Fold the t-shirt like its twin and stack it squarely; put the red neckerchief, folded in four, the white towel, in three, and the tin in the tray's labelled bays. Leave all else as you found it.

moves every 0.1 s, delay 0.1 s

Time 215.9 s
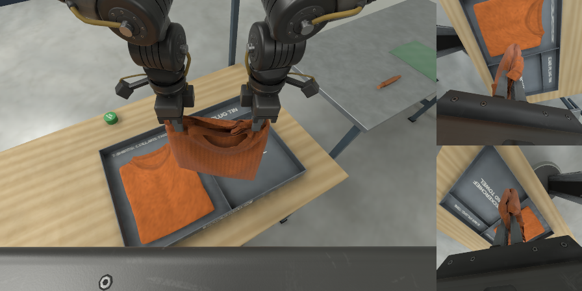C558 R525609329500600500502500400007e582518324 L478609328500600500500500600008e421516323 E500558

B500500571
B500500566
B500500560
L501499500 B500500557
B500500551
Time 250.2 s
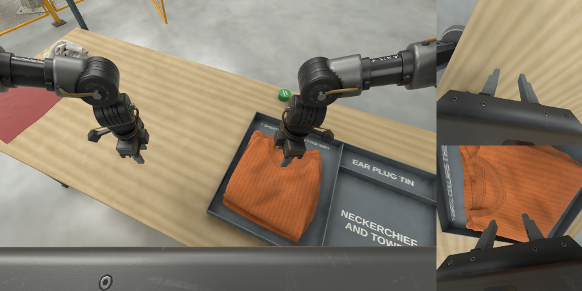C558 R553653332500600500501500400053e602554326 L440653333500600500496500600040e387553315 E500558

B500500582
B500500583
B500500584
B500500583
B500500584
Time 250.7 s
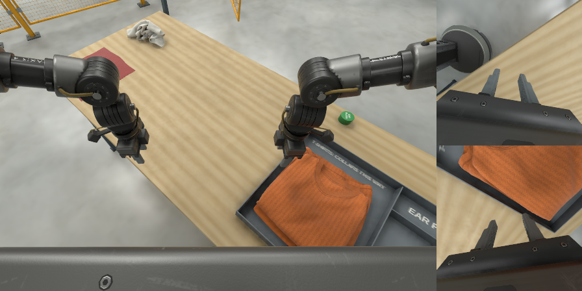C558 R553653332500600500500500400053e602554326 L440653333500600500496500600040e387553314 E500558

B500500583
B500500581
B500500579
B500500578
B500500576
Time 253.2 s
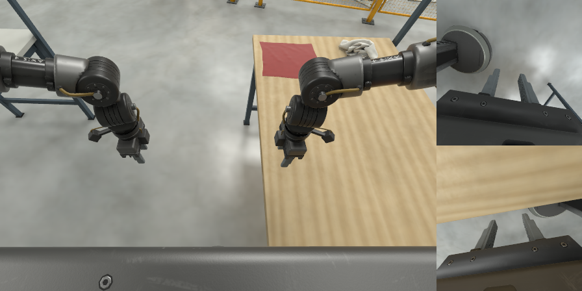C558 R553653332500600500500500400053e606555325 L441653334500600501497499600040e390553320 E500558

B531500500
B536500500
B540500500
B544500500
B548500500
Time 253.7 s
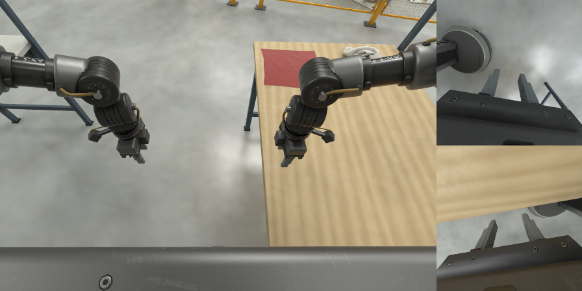C558 R553653332500600500500500400053e606555326 L441653334500600501497499600040e390553321 E500558

B551500500
B554500500
B557500500
B560500500
B562500500
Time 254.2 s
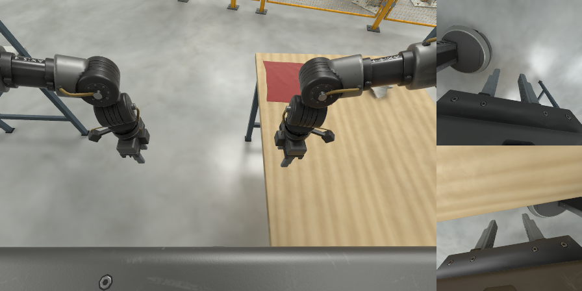C558 R553653332500600500500500400053e606555327 L441653334500600501497499600040e390553322 E500558

B565500499
B568500499
B568500500
B570500500
B570500500
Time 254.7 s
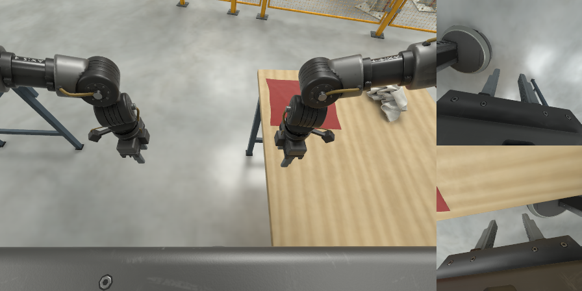C558 R553653332500600500500500400053e605555327 L441653333500600501497500600040e390553322 E500558

B571500500
B573500500
B572500500
B573500500
B572500500
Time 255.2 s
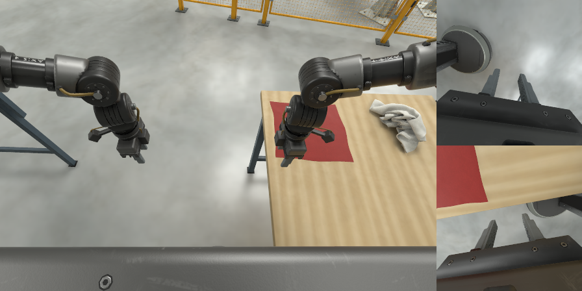C558 R553653332500600500500500400053e606555323 L441653333500600501497499600040e390553318 E500558

B570500500
B570500500
B570500500
B567500500
B566500500
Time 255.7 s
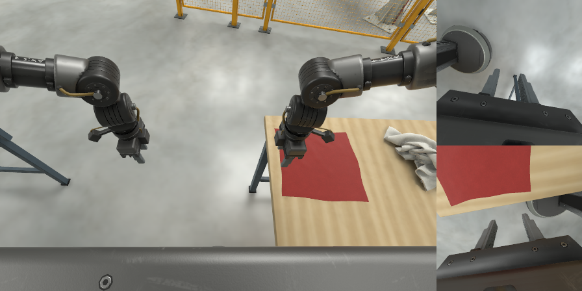C558 R553653332500600500500500400053e606555327 L441653333500600501497500600040e390553322 E500558

B562500500
B561500500
B559500500
B556500500
B552500500
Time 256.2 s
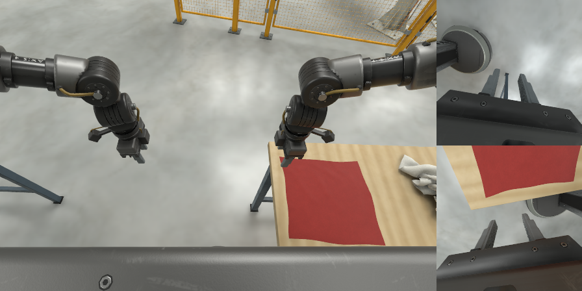C558 R553653332500600500500500400053e606555323 L441653333500600500497500600040e390553318 E500558

B548500499
B544500499
B541500500
B537500500
B532500500
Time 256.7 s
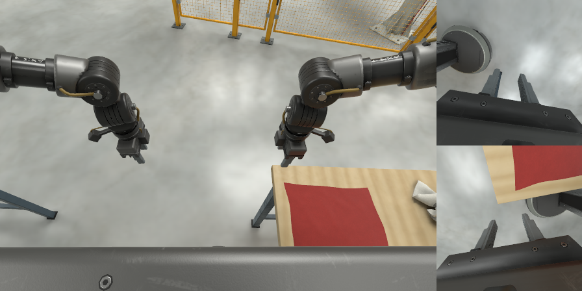C558 R553653332500600500500500400053e605554325 L441653333500600500497500600040e390553320 E500558

B528500500
B525500500
B520500500
B514500500
B510500500
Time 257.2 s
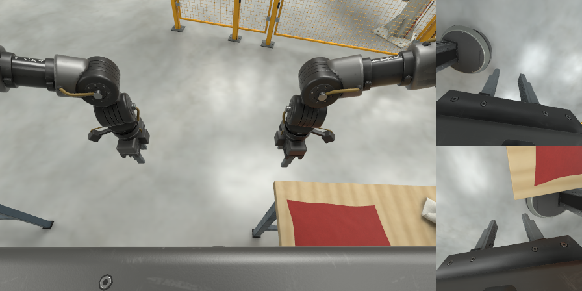C558 R553653332500600499500499400053e606554323 L441653333500600500497500600040e390553318 E500558

B506500500
B502500499
B500500494
B499500486
B500500477
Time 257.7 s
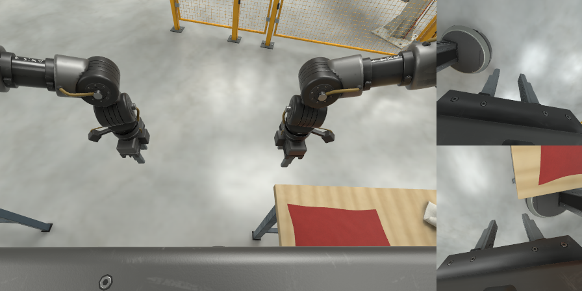C558 R553653332500600500500500400053e607555322 L441653333500600501497500600040e391553319 E500558

R502500500 L502500501 B500500470
R502500500 L502500501 B500500463
B500500456
L501499499 B500500449
R501500499 B500500443
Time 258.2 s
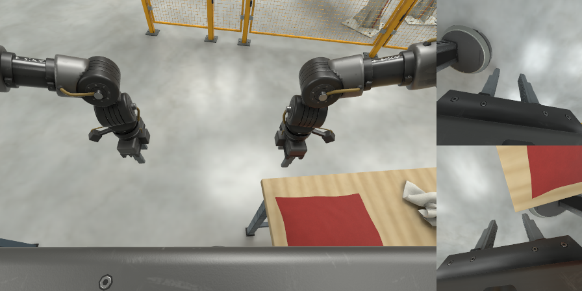C558 R553653332500600500500500400053e608554320 L441653333500600500497500600040e393553321 E500558

B500500437
B500500433
L501500501 B500500428
B500500425
B500500422
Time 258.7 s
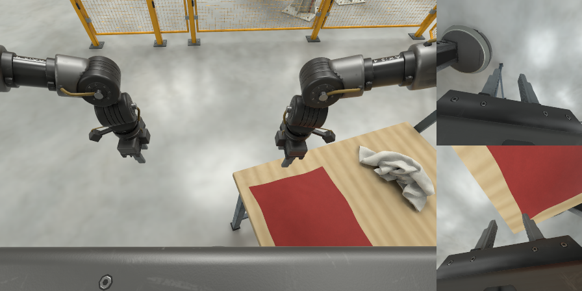C558 R554653332500600500500500400053e606554323 L441653334500600500497500600040e391553318 E500558

B500500420
B500500419
B500500418
B500500417
B500500418
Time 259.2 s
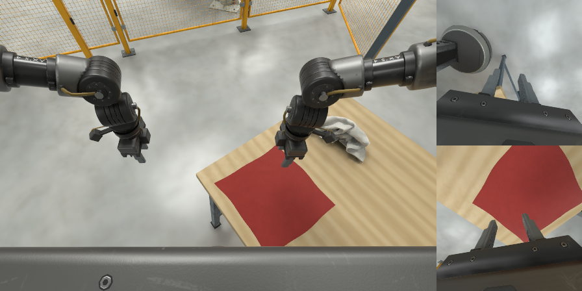C558 R554653332500600500500500400053e606554323 L441653334500600500497500600040e391553318 E500558

R501499499 B500500421
Re498495501 B500500423
B500500427
B500500431
R499500500 B500500435
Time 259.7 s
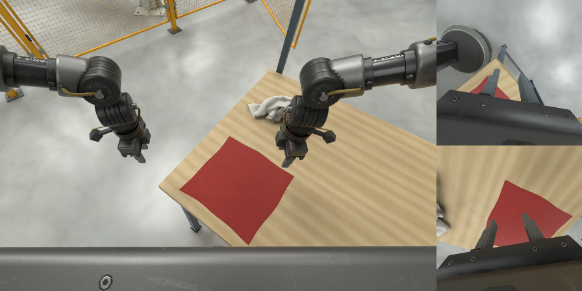C558 R554653332500600500500500400053e606553323 L441653334500600500497500600040e391554319 E500558

B500500440
B500500445
B500500452
L499500499 B500500459
R498500500 B500500465
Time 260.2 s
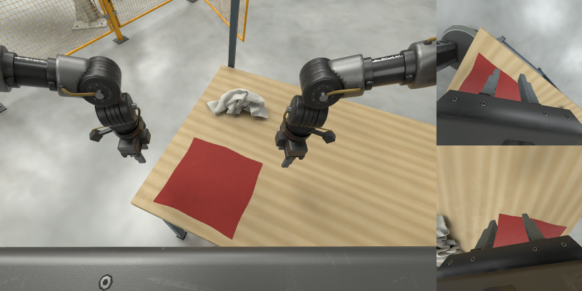C558 R554653332500600500501500400053e607553321 L441653334500600500497500600040e392554320 E500558

B500500472
L499500499 B500500480
B500500488
R499499500 L498500499
hold
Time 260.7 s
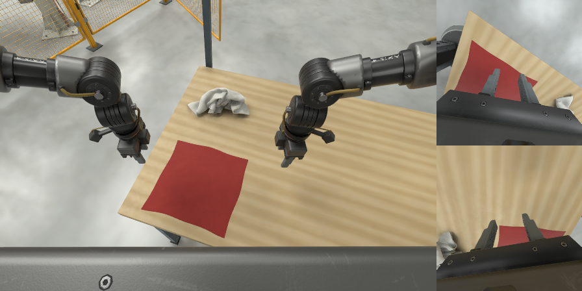C558 R553653332500600500500500400053e605554323 L441653333500600500497500600040e390554318 E500558

L499500500
hold
hold
R500500500
R496502498500501500500 L501502500500501500500
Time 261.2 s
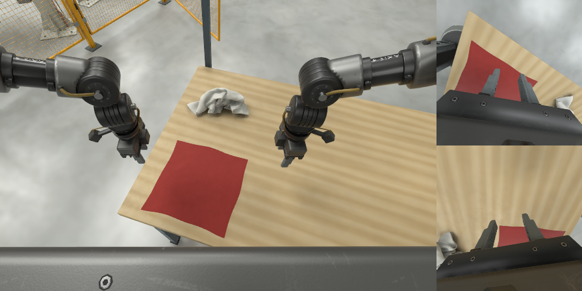C558 R553653332500600500500500400053e605553323 L441653334500600500497500600040e390554318 E500558

R492505496500502500497 L502505500500502500500
R487508493500503500500 L504508499500503500500
R483511492500504500500 L506511499500504500497
R478513490500505500497 L507513500500506500500
R475515488500506500494 L508515500500507500500
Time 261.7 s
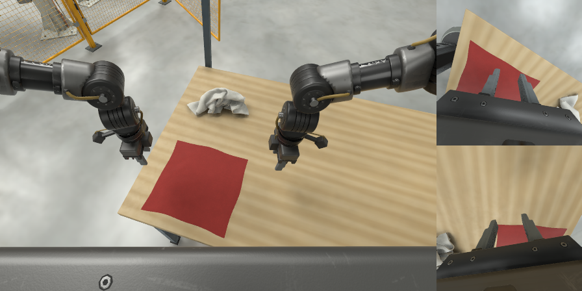C558 R546658329500600500494500400048e598558326 L443658333500600500504500600037e393557320 E500558

R473516487500506500500 L508516500500507500500
R473517487500506500497 L508516500500507500500
R473517487500507500500 L508516499500507500500
R473517487500507500496 L509516499500507500497
R474516487500506500500e472516502 L510516499500507500500
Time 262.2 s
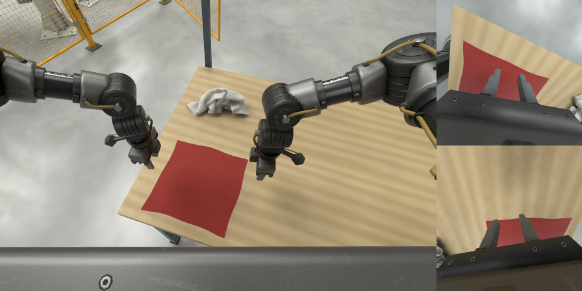C558 R532667322500600499482499402037e585568328 L448667333500600500517500599037e398563322 E500558

R474516487501506500497e472516501 L509516500500507500500
R474516488501506500500e472516500 L508516499500507500500
R474517488500506500500e474516499 L507517499500506500500
R478519490500506500500 L507519500501505500500
R483522491500504500500 L506521500501505500500
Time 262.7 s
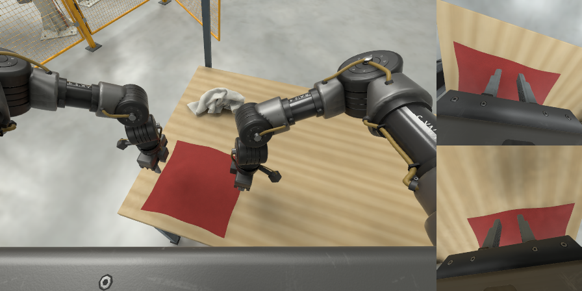C558 R520675316500600500473500404034e570577328 L451675333500600500527500596034e404570323 E500558

R490523494 L504522500
R496521498500501501497 L502522499e507513499
R499518499 L500518500
R500513500 L500513500500500500500
R500507500 L501507500
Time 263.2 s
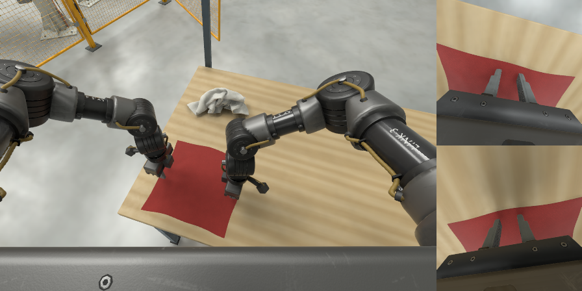C558 R516686314500600500469500405031e567585325 L453686333500600500530500595034e407576322 E500558

hold
hold
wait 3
R500500500
R500502500 L500501500
L500502500
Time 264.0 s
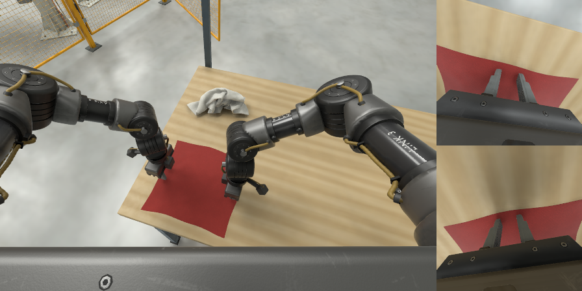C558 R516687314500600500470500405031e567586325 L453687333500600500530500595034e408577322 E500558

R500503500 L500503499
R500503500 L500503500
R500503499 L500502500
R500502499 L500502500
R500502500 L500502500500500500497
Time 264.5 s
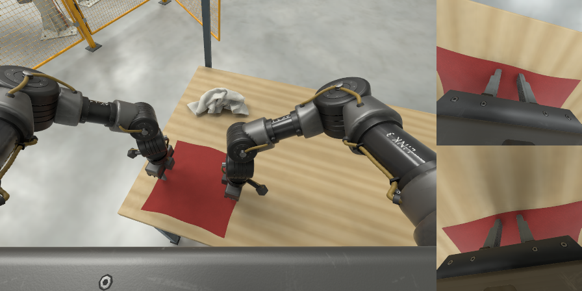C558 R516688314500600500469500405031e567586324 L453688333500600500530500595034e408578322 E500558

R500503500 L500503500
hold
hold
R500502500
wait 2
R500502500500500500492 L500502500500500500493
hold
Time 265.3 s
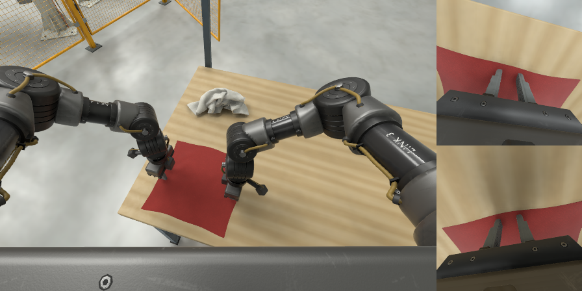C558 R516688315500600500469500405031e567587325 L453688333500600500530500595031e408578322 E500558

hold
hold
R500503500500500500496 L499503500500500500495
hold
R500502499 L499502500
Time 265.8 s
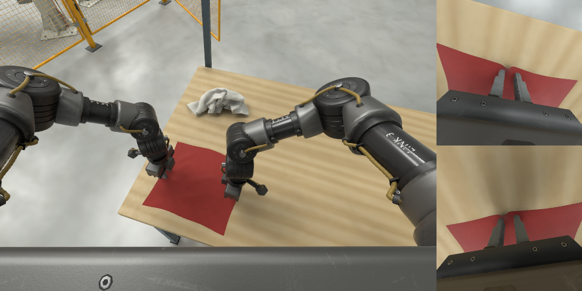C558 R516688315500600500470500405020e567587325 L453688333500600500530500595020e408578322 E500558

hold
R500503500500500500493 L499503500500500500494
hold
hold
R501502500 L500502501
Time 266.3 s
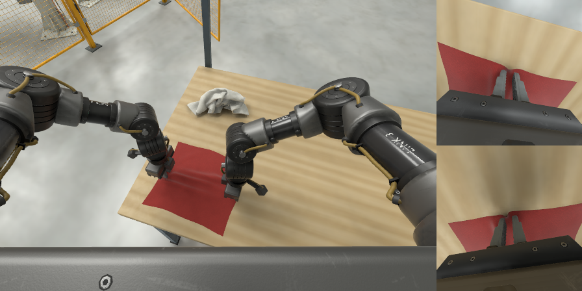C558 R516688315500600501470501405014e567587325 L453688333500600500530500595014e408578322 E500558

R501502500499500500495 L500502501499500500495
hold
L499503500
R500503499
R500503499500500500496 L499502500500500500497
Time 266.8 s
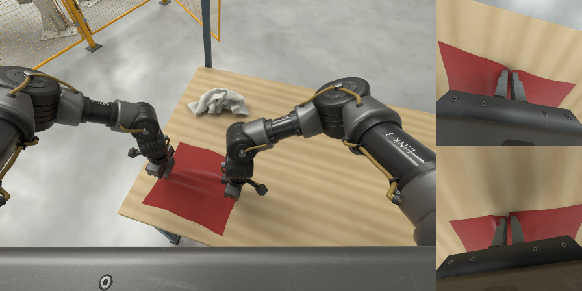C558 R516688315500600500470500405008e567587325 L453688333500600500530500595003e408578322 E500558

hold
L499503500500500500505
hold
R501502499 L499503500500500500495
hold
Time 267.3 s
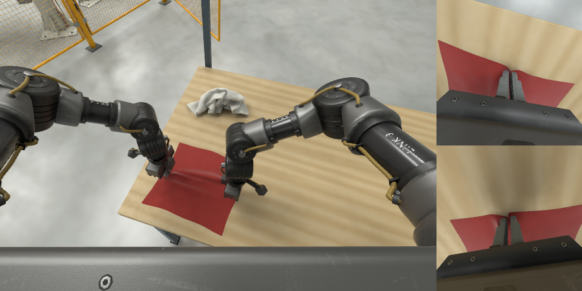C558 R516688315500600500470500405008e567587325 L453688333500600500531500595005e408578322 E500558

R501503500 L499502500
hold
hold
L499503500
R501502500
hold
R501503500
hold
hold
hold
L499502500
R501502500
L499503500
R501503500
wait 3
R501502500
hold
R501503500
L499502500
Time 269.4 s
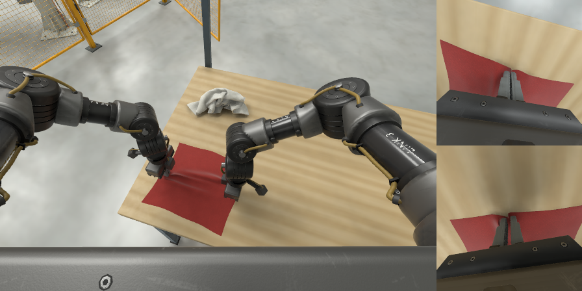C558 R516688315500600500470500405008e567587325 L453688333500600500531500595001e408578322 E500558

hold
L499503500
R501502500
hold
R501503500
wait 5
R501502500
L499502500
R501503500
L499503500
hold
R501502500
hold
R501503500
hold
L499502500
hold
L499503500
hold
R501502500
hold
R501503500
hold
hold
hold
hold
R501502500
hold
hold
hold
R501500500 L499500500
R501497500 L499497500
R501492500 L499492501500499500500
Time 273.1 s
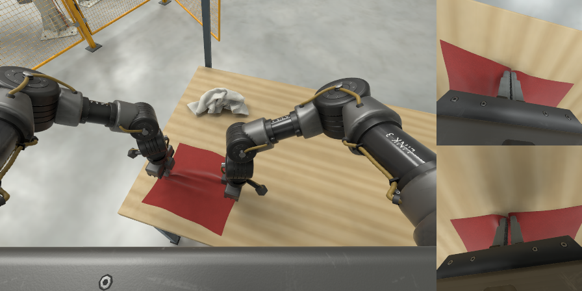C558 R516687314500600500470500405003e567586324 L453688333500600500531500595001e408578322 E500558

R500488500500500500495 L500487501
R500489499500499500500 L500488500
R500494499 L500494499
hold
hold
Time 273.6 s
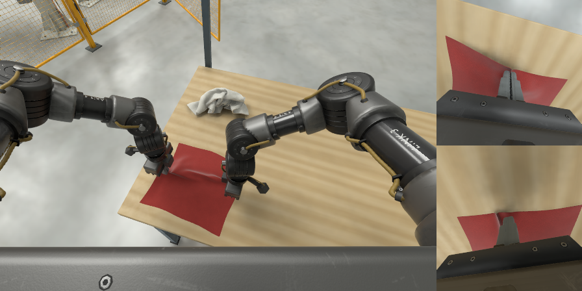C558 R516683314500600500470500404000e568584325 L453683333500600500530500595001e406575322 E500558

L500500500
hold
hold
R501499501
R501497503
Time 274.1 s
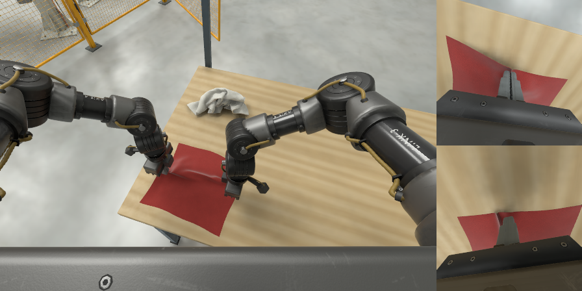C558 R516683315500600500470500404000e568584325 L453683333500600500530500595001e406575322 E500558

R502495506
R503494508500501500500
R505495511
R506496513
R506498516
